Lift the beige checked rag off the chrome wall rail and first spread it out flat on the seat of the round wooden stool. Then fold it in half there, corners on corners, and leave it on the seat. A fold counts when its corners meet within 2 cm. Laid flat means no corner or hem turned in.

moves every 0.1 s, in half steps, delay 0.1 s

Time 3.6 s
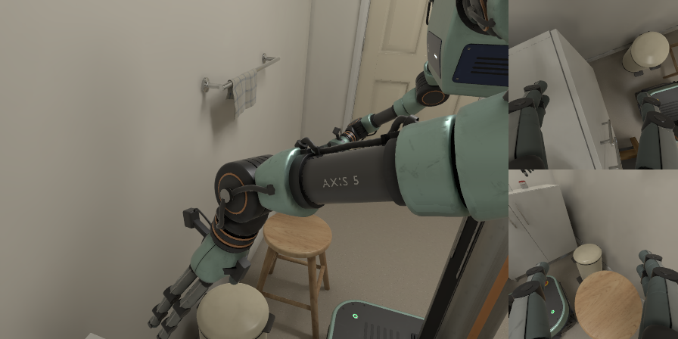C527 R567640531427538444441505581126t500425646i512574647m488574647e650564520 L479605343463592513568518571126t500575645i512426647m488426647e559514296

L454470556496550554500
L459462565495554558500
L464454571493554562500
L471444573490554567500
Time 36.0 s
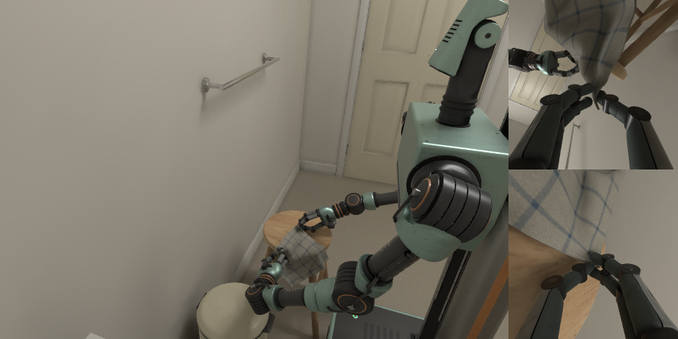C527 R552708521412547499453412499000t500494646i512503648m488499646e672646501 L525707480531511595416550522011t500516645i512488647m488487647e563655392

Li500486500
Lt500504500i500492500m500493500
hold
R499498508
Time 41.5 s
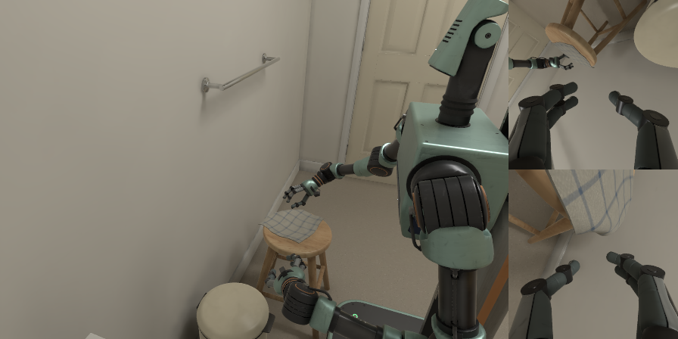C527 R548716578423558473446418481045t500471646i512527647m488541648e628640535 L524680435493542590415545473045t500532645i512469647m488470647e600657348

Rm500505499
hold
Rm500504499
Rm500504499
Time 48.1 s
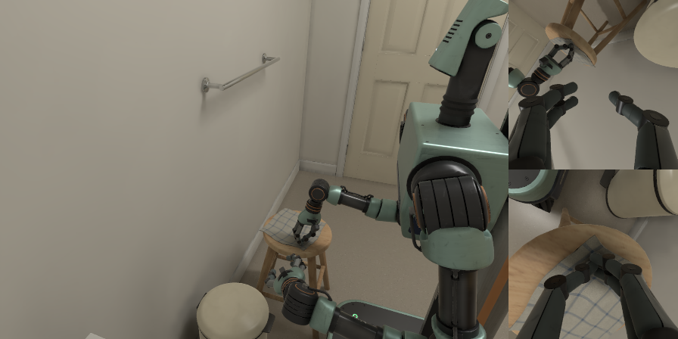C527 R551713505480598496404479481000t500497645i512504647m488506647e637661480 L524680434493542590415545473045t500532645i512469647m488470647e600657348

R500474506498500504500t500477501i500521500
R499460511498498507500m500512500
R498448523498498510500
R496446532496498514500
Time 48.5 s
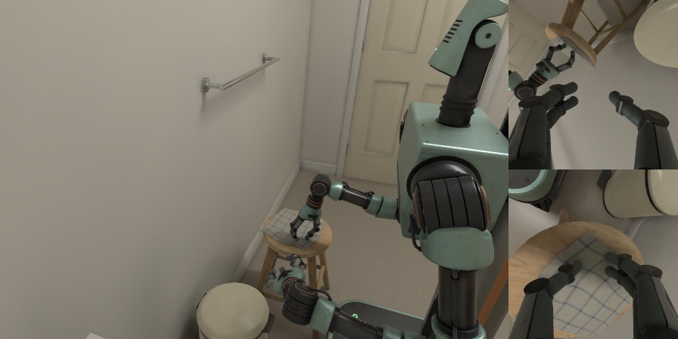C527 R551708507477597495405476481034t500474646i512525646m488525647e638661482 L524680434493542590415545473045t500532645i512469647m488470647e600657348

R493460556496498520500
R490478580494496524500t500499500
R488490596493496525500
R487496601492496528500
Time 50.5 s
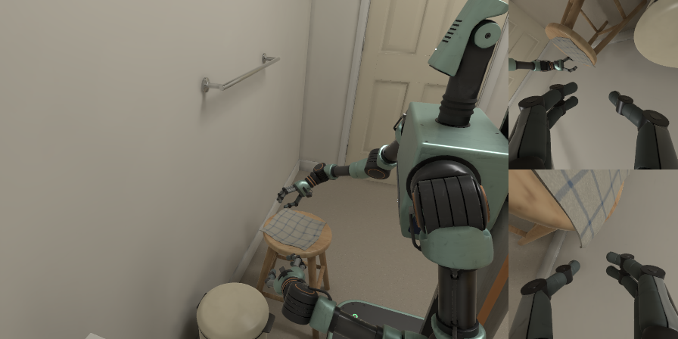C527 R539715575422557476445418483038t500472646i512527646m488527647e625642533 L524680435493542590415545473045t500532645i512469647m488470647e600657348

hold
hold
R507500486
R510502475
R512504468
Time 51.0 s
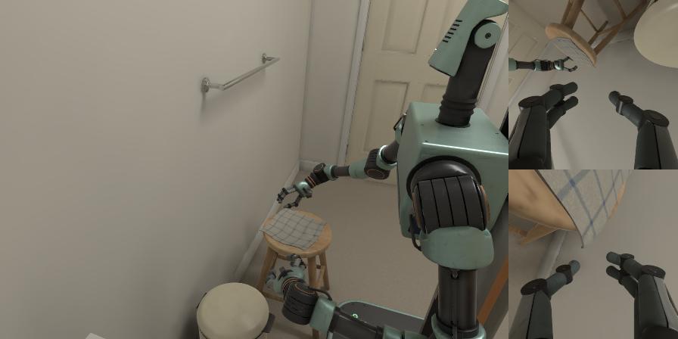C527 R539716575422557476445418483038t500472646i512527646m488527647e626642533 L524680434493542590415545473045t500532645i512469647m488470647e600657348

R511502467
R511504467
R509502474
R507500483
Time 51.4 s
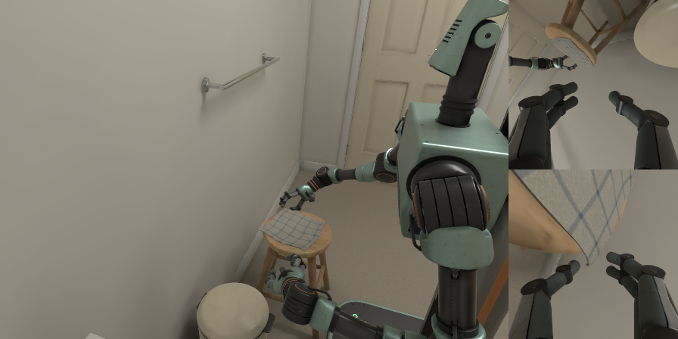C527 R542717568422558476445418483038t500472646i512527646m488527647e633645530 L524680434493542590415545473045t500532645i512469647m488470647e600657348

hold
hold
R500498500
Rt500504500i500496500m500495500
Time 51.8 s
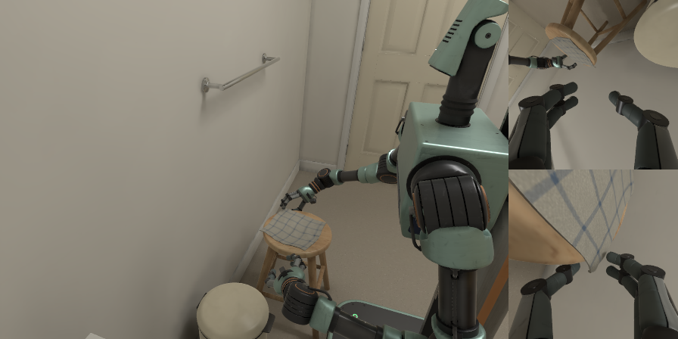C527 R542718566422558476445418483038t500472646i512527646m488527647e635645529 L524680434493542590415545473045t500532645i512469647m488470647e600657348

Rt500505500
Rt500505500i500496500m500495500
Rt500505500i500496500m500495500
Rt500505500i500496500m500495500
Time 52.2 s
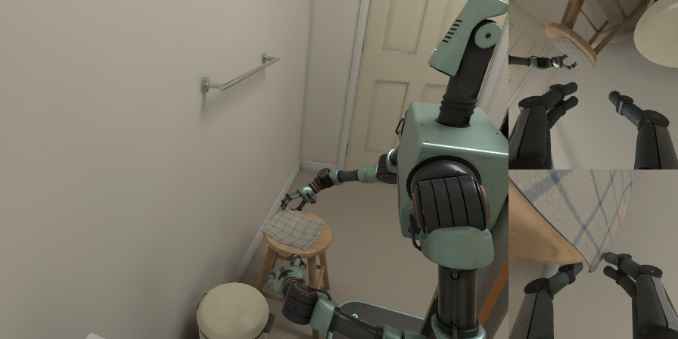C527 R542718566422558476445418483029t500476646i512523646m488522647e635645529 L524680435493542590415545473045t500532645i512469647m488470647e600657348

Rt500505500i500496500m500495500
Rt500505500i500496500m500495500
Rt500505500i500496500m500495500
Rt500505500i500496500m500495500
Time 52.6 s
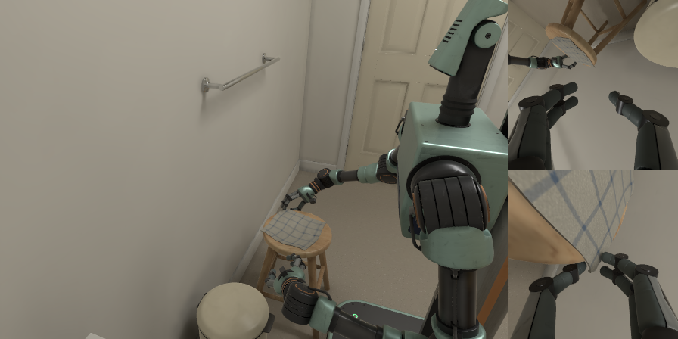C527 R542718566422558476445418483018t500482646i512519646m488517647e635645529 L524680435493542590415545473045t500532645i512469647m488470647e600657348

Rt500505500i500496500m500495500
Rt500505500i500496500m500495500
Rt500505500i500496500m500494500
Rt500505500i500495500m500494500
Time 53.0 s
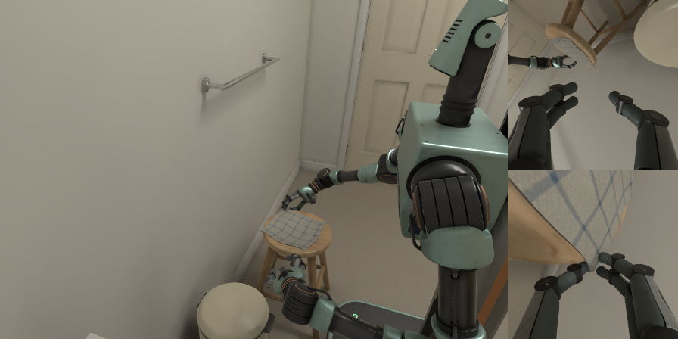C527 R542718566422558476445418483008t500488646i512515646m488511647e635645529 L524680435493542590415545473045t500532645i512469647m488470647e600657348

Rt500505500i500495500m500494500
Rt500505500i500494500m500494500
Rt500505500i500494500m500494500
Rt500505500i500493499m500494499
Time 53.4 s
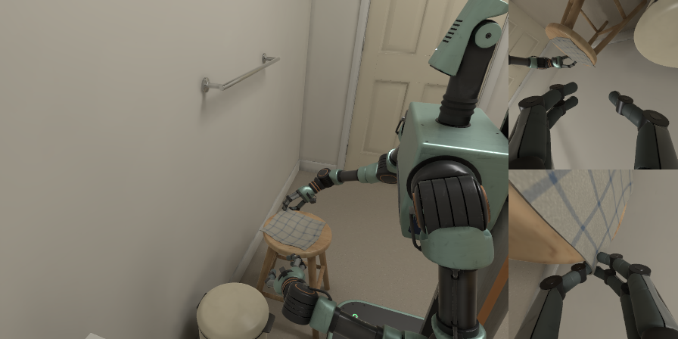C527 R542717566422557476445418483000t500493646i512513648m488506648e635645529 L524680434493542590415545473045t500532645i512469647m488470647e600657348

Rt500503498i500496498m500496498
Rt500507497i500492497m500493497
Rt500511495i500489496m500490495
Rt500511495m500489496
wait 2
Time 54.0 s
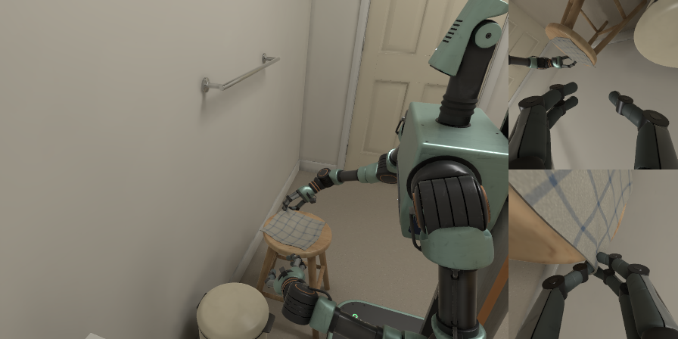C527 R542717566422557476445418483000t500495646i512512648m488505648e635645529 L524680434493542590415545473045t500532645i512469647m488470647e600657348

R502496499
R502490499
Rm500490495
hold
hold
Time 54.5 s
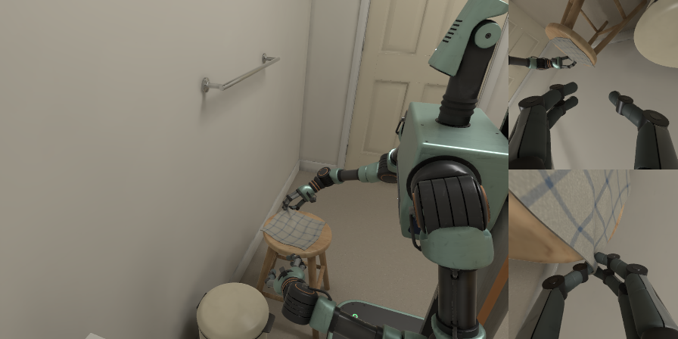C527 R542716566422558476445418483000t500495646i512509647m488504648e636645530 L524680435493542590415545473045t500532645i512469647m488470647e600657348

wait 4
R501486502
R501476504
R501470502
R499470496
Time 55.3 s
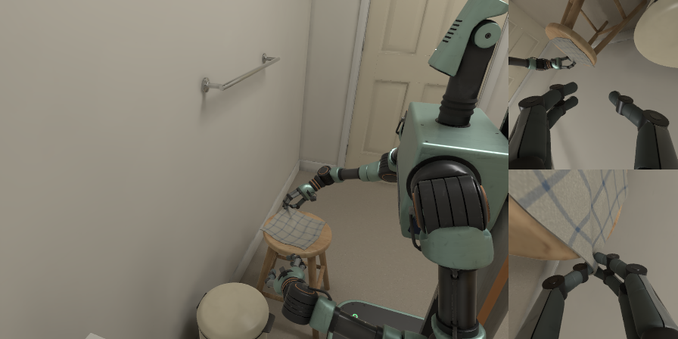C527 R542715567422558476445418483000t500495646i512509647m488505648e638644530 L524680435493542590415545473045t500532645i512469647m488470647e600657348

R503474482505498496500
R504480468511496491500
R506482449517494486500
R509482437521492482500
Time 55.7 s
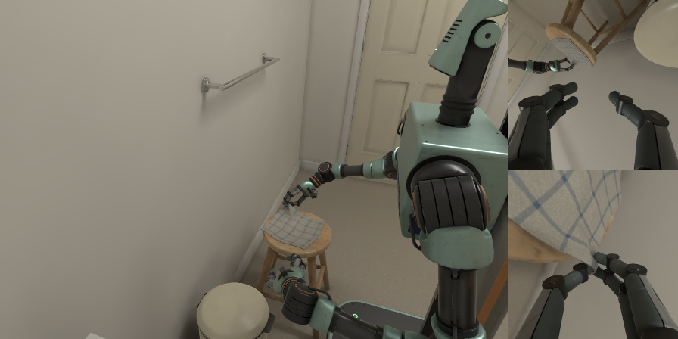C527 R543709564424561477442421480000t500495646i512509647m488505648e644642531 L524680435493542590415545473045t500532645i512469647m488470647e600657348

R511484427524492479500
R512488429526492478500
R512492429526492478500
R511494427526492478500
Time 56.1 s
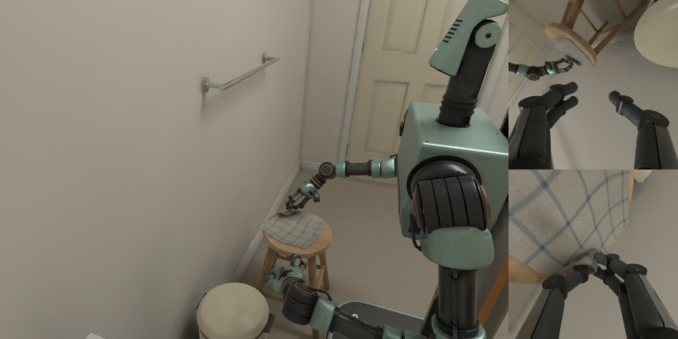C527 R545707552433573483435432466000t500495646i512509647m488505648e653641528 L524680434493542590415545473045t500532645i512469647m488470647e600657348

R506496428527492476500
R499496432527492476500
R483496435526492478500
R467496438524492479500
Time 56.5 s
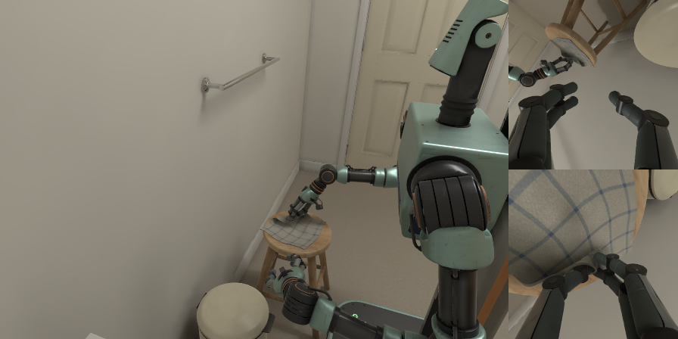C527 R546707535449586496427454450000t500495646i512509647m488505648e653649517 L524680434493542590415545473045t500532645i512469647m488470647e600657348

R457498442523494477500
R454498447521494479500
R450500458520494483500
R447502472515496487500
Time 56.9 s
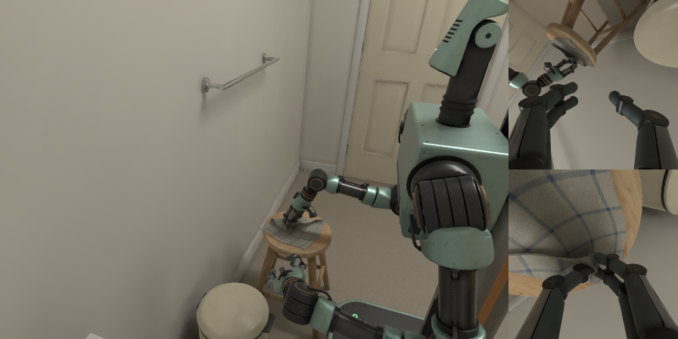C527 R539706524462592509424474440000t500495646i512508647m488505648e636660494 L524680434493542590415545473045t500532645i512469647m488470647e600657348

R448504492509498492500
R450506506505498496500
R452506515
R453506517
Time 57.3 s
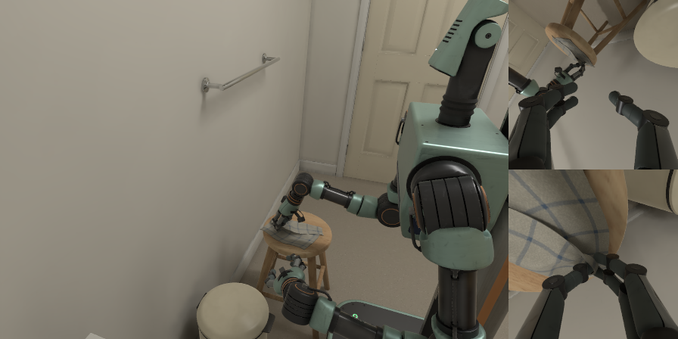C527 R528708521468594515424484437000t500495646i512508647m488505648e621661484 L524680434493542590415545473045t500532645i512469647m488470647e600657348

R453506517
R453506517
R459506514
R465504512
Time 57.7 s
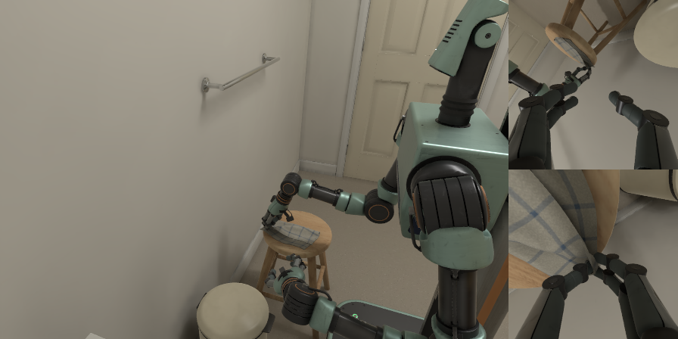C527 R518709524468594515424484437000t500495646i512508647m488505648e611659488 L524680434493542590415545473045t500532645i512469647m488470647e600657348

R480502507
hold
hold
hold
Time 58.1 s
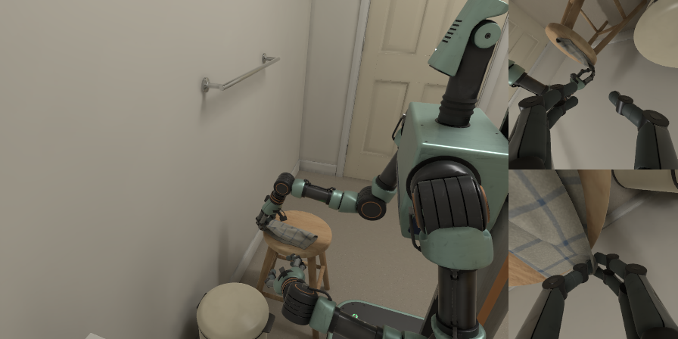C527 R513710526468594515424484437000t500495646i512508647m488505648e606658489 L524680434493542590415545473045t500532645i512469647m488470647e600657348

hold
hold
R501500502
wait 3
R515488508
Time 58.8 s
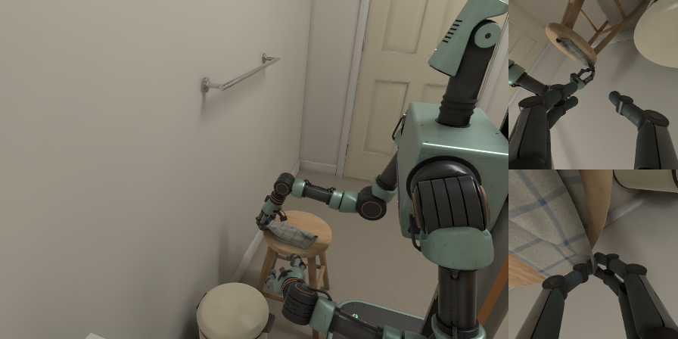C527 R513711526468593515424484437000t500495646i512508647m488505648e606658489 L524680434493542590415545473045t500532645i512469647m488470647e600657348

R530478516
R542472524
R545470527
R546470529
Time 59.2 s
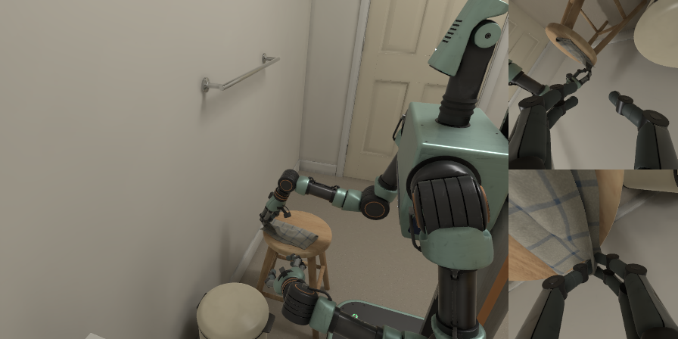C527 R518707529468593515424484437000t500495646i512508647m488505648e611659492 L524680434493542590415545473045t500532645i512469647m488470647e600657348

R542472524
R530480519
R515494511
R490512498
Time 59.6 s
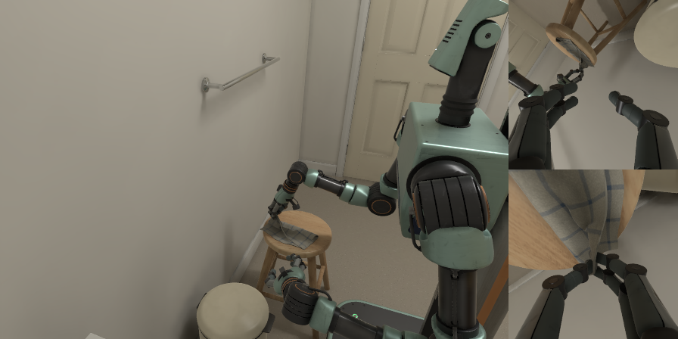C527 R526702534468593515424484437000t500495646i512508647m488505648e619659498 L524680434493542590415545473045t500532645i512469647m488470647e600657348

R470526487
R458532479
R459532480
R464528481
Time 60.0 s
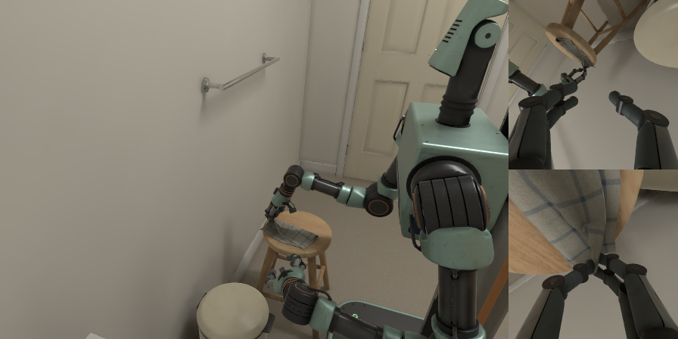C527 R521707532468594515424484437000t500495646i512508647m488505648e614659495 L524680434493542590415545473045t500532645i512469647m488470647e600657348

R471522485
R484512490
hold
hold
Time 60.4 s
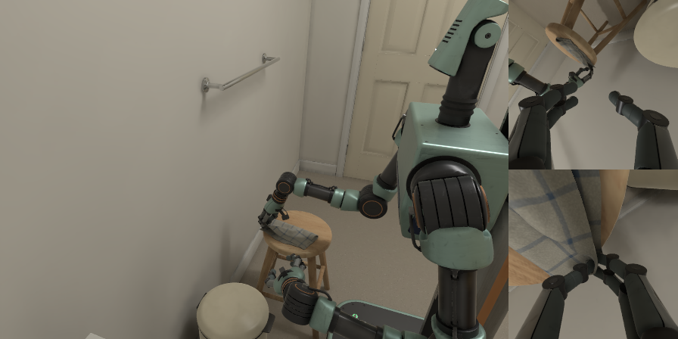C527 R515712529468594515424484437000t500495646i512508647m488505648e608658492 L524680434493542590415545473045t500532645i512469647m488470647e600657348

hold
R514492507495500504500
R526484512491500508500
R538478520485500510500
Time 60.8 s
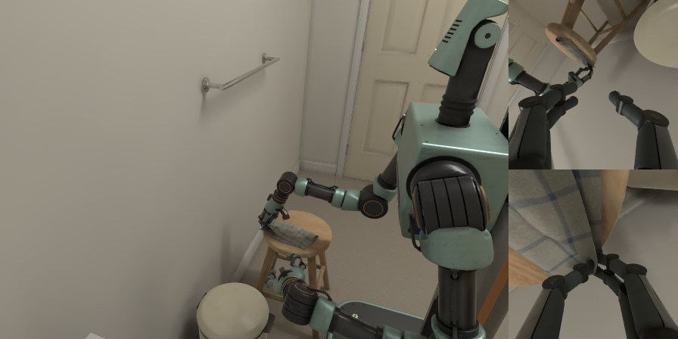C527 R517711530466593513424482437000t500495646i512508647m488505648e609658493 L524680434493542590415545473045t500532645i512469647m488470647e600657348

R545472522482500513500
R547470523481500514500
R549470523479500516500
R547472523479500516500
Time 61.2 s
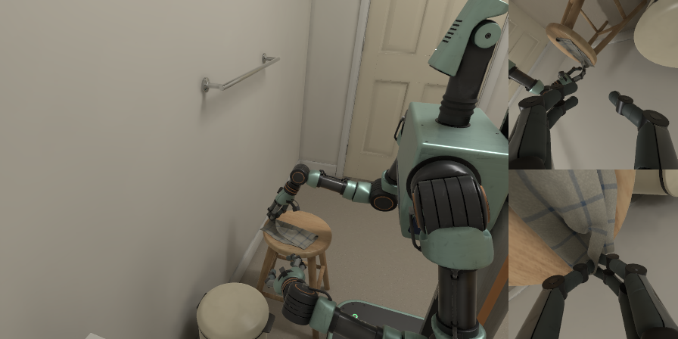C527 R525705534458591502427467440000t500495646i512508647m488505648e622658503 L524680434493542590415545473045t500532645i512469647m488470647e600657348

R545472522481500514500
R536478517485500510500
R525484510490500506500
R514492504
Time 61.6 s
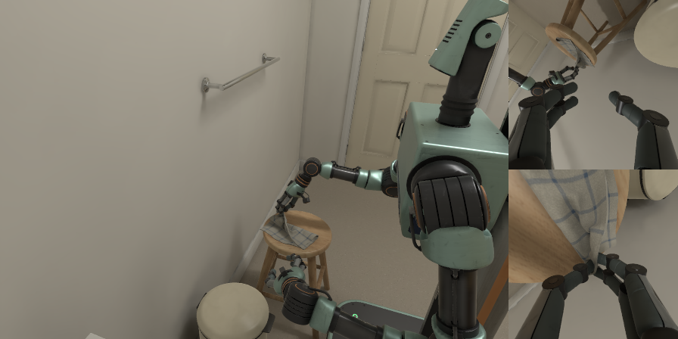C527 R534701538450586491430454445000t500495646i512508647m488505648e637652517 L524680434493542590415545473045t500532645i512469647m488470647e600657348

hold
hold
R500498500
R503498500498498501500
R513498502494498505500
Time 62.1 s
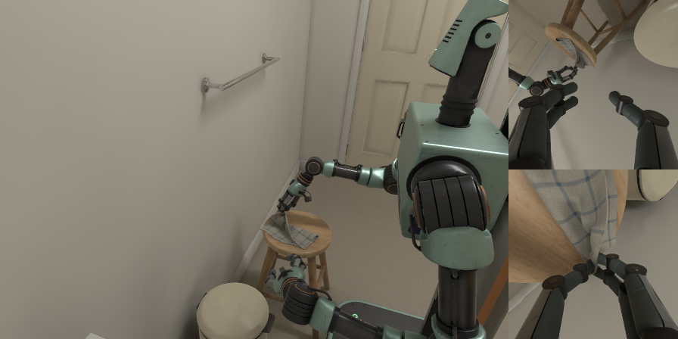C527 R534700538449586490430452446000t500495646i512508647m488505648e640651519 L524680434493542590415545473045t500532645i512469647m488470647e600657348

R524500506489500509500
R536502511482500513500
R542502514479500516500
R537500512482500513500
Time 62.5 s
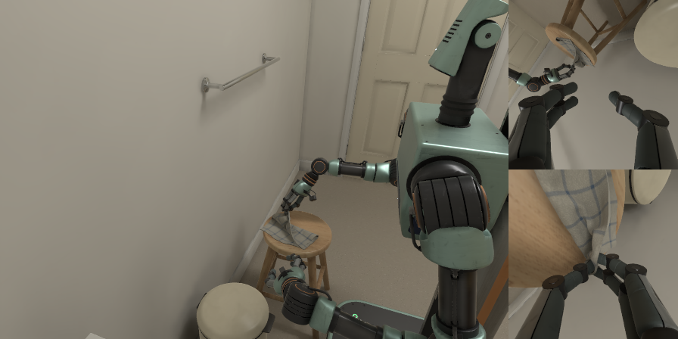C527 R540701540444581481434443451000t500495646i512508647m488505648e646646524 L524680434493542590415545473045t500532645i512469647m488470647e600657348

R526500509488500511500
R514498504494500505500
hold
hold
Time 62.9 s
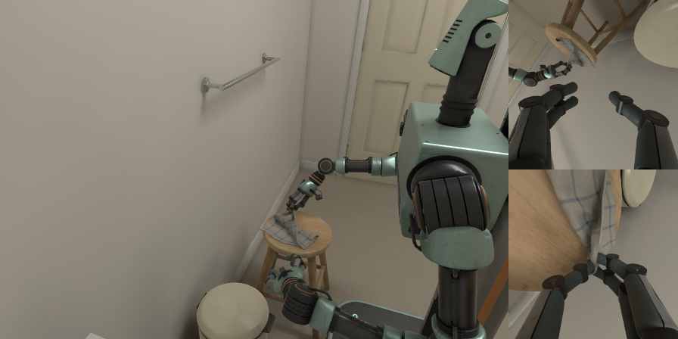C527 R544701542439576476438436455000t500495646i512508647m488505648e653640530 L524680434493542590415545473045t500532645i512469647m488470647e600657348

hold
hold
hold
R500498497
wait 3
R496502498505500496500
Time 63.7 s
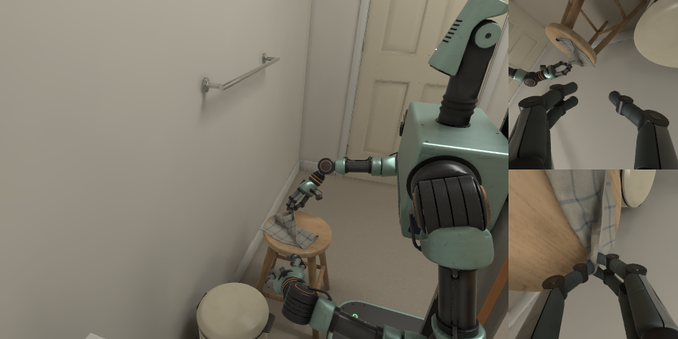C527 R544701541439576476438436455000t500495646i512508647m488505648e653640530 L524680434493542590415545473045t500532645i512469647m488470647e600657348

R492506499512500492500
R486510499518500487500
R483514499522500483500
R473512494528500481500
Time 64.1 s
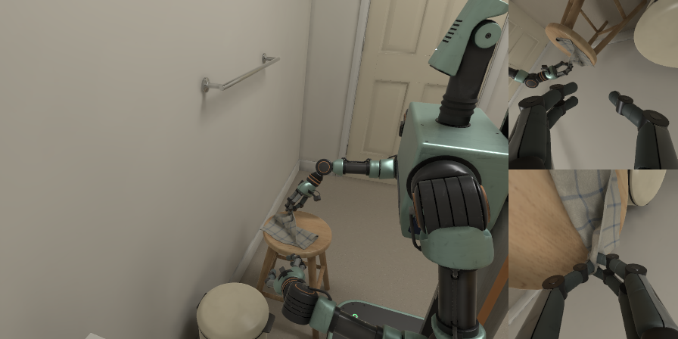C527 R543702542443580481435442451000t500495646i512508647m488505648e650643527 L524680434493542590415545473045t500532645i512469647m488470647e600657348

R467508489530500479500
R460504484530502479500
R459502483527502479500
R458502479524500482500
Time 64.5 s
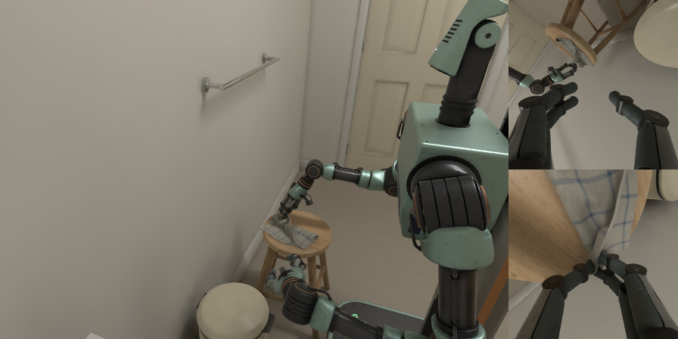C527 R536705540455589498428463442000t500495646i512508647m488505648e637653515 L524680434493542590415545473045t500532645i512469647m488470647e600657348

R458504479519500486500
R458508479515500490500
R456508480512500492500
R458512479509500495500
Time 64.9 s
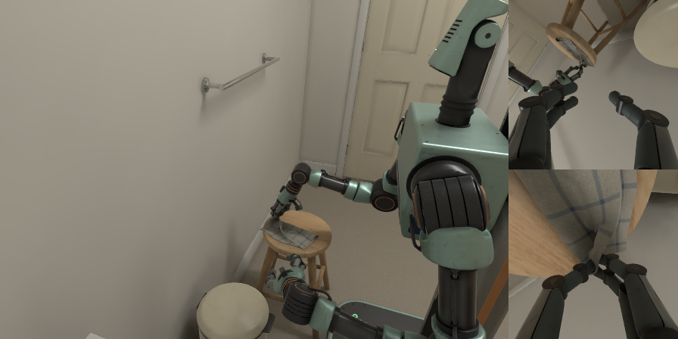C527 R527706536465593511425479438000t500495646i512508647m488505648e622658502 L524680434493542590415545473045t500532645i512469647m488470647e600657348

R458516479506500498500
R463516482
R471514485
R485508492500500500500
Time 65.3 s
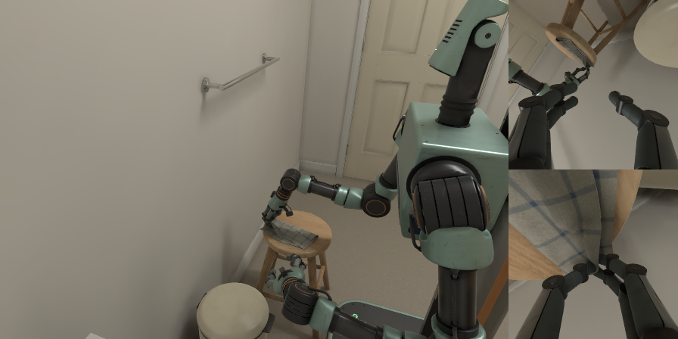C527 R519709532468593515424484437000t500495646i512508647m488505648e611658495 L524680434493542590415545473045t500532645i512469647m488470647e600657348

hold
hold
hold
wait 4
R496500495503500497500
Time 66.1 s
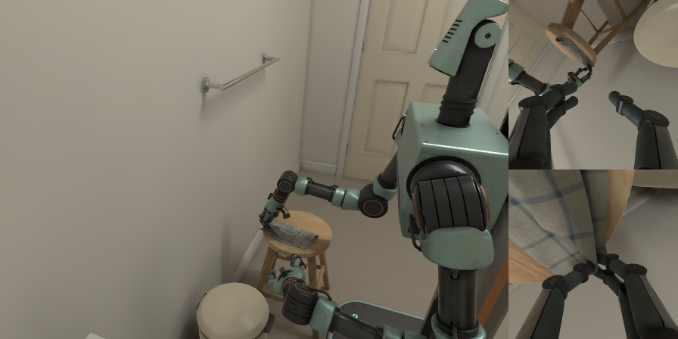C527 R516711531468593515424484437000t500495646i512508647m488505648e609658493 L524680434493542590415545473045t500532645i512469647m488470647e600657348

R491502489506500495500
R488504486509500495500
R491502489509500495500
R495500494
